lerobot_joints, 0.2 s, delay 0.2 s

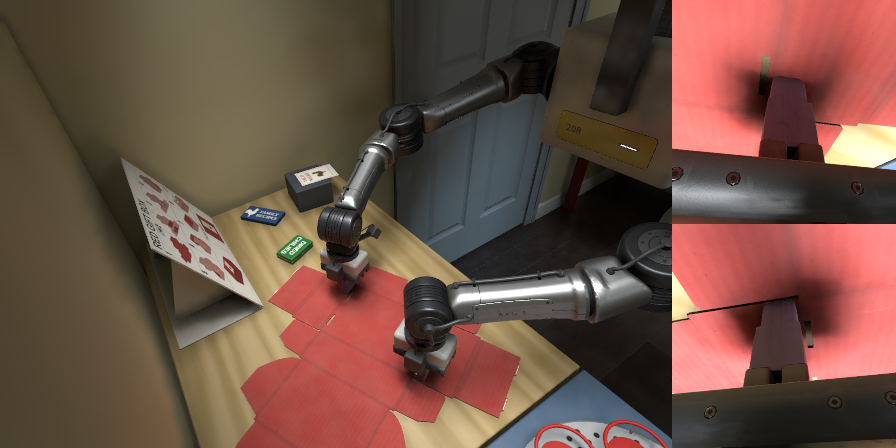R joints 79 16 -92 50 85 -79 10, 683 -152 15, 0 0 -100, -41 91 0, 0. L joints 77 11 -88 47 81 -81 61, 682 107 15, 0 0 -100, -41 91 0, 0. Torso joints 396. Base. Camera 974 414 694, -35 -70 -62, -85 51 -10
{"right_j1.pos": 78.6, "right_j2.pos": 16.0, "right_j3.pos": -91.7, "right_j4.pos": 50.0, "right_j5.pos": 84.5, "right_j6.pos": -79.4, "right_j7.pos": 10.1, "right_grip.pos": 0, "left_j1.pos": 77.1, "left_j2.pos": 10.9, "left_j3.pos": -87.9, "left_j4.pos": 47.1, "left_j5.pos": 80.9, "left_j6.pos": -80.9, "left_j7.pos": 60.9, "left_grip.pos": 0, "t1.pos": 396.3, "forward.pos": 0.0, "left.pos": 0.0, "turn_left.pos": 0.0}

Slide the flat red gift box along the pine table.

{"right_j1.pos": 77.7, "right_j2.pos": 25.0, "right_j3.pos": -92.4, "right_j4.pos": 71.1, "right_j5.pos": 81.9, "right_j6.pos": -79.5, "right_j7.pos": 29.3, "right_grip.pos": 0, "left_j1.pos": 76.4, "left_j2.pos": 14.9, "left_j3.pos": -88.5, "left_j4.pos": 57.2, "left_j5.pos": 80.0, "left_j6.pos": -81.4, "left_j7.pos": 60.4, "left_grip.pos": 1, "t1.pos": 395.6, "forward.pos": 0.0, "left.pos": 0.2, "turn_left.pos": 0.0}
